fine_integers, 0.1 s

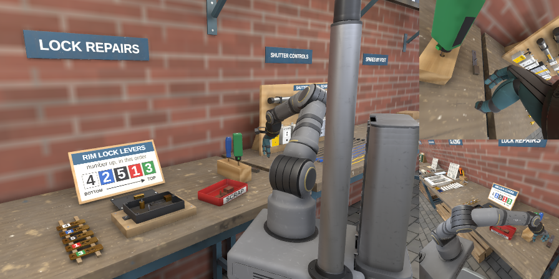R 283 -504 1012, -2 1 -100, 48 -88 -2, 43, tips 13 11 105, 20 67 105, 5 67 106. Base. Camera -102 757 1352, 47 -86 -20, -88 -47 -3
28282,-50448,101189,-30289,-7740,277,4286,1283,1147,10455,2014,6686,10521,530,6699,10558,0,0,0

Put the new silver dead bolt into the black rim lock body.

28323,-50437,101189,-30305,-7744,290,4284,1281,1175,10457,2010,6643,10524,526,6706,10554,-558,-3401,0
